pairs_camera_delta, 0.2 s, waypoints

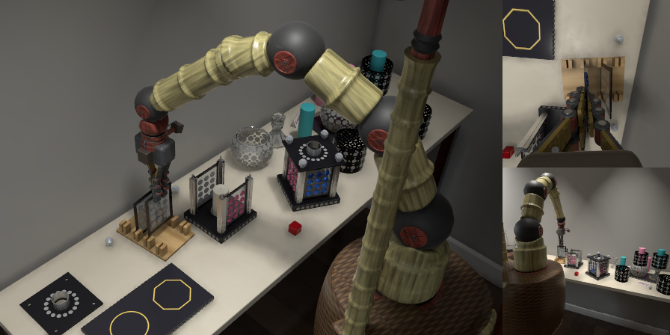R -242 63 1642, -5 76 65, -82 -40 41, 2. Base. Camera 2056, 5 -76 -65

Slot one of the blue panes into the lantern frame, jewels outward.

position x=+3 y=-38 z=-32 rotation rx=-0.1 ry=+1.6 rz=+1.2 grip=-2 | base forward=+0 left=+0 turn_left=+0.0
